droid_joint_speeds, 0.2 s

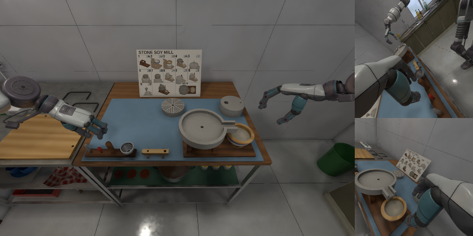R joints 102 85 -86 112 107 -40 -9, 631 -384 223, -1 29 -96, 87 48 14, 68, tips 21 14 153, 30 102 155, 6 102 155. L joints 104 79 -93 109 126 -58 -82, 575 347 150, 12 -12 -99, 7 99 -11, 35, tips 22 -30 153, 30 -86 154, 5 -86 154. Torso joints 472. Base. Head 0 46. Camera 201 0 634, 70 0 -72, 0 -100 0

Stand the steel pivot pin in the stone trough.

[0.00, 0.00, 0.00, 0.00, 0.01, 0.00, -0.01, 0.43, 0.000, 0.000, 0.000, 0.000, 0.000, 0.000, 0.000, 0.000, 0.000, -0.19, 0.20, 0.09, -0.24, 0.23, -0.17, -0.55, 0.71, 0.000, 0.000, 0.000, 0.000, 0.000, 0.000, 0.000, 0.000, 0.000, 0.000, 0.000, 0.000, 0.00, 0.00, 0.00]
